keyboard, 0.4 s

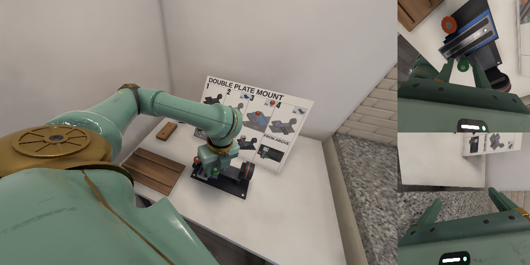R 454 313 34, -12 67 74, 9 -73 68, 110. L 57 429 264, 1 100 0, 93 -1 36, 46. Base. Head 46 44. Camera 541, 0 70 72, 100 0 0

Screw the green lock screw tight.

L> d1 q51
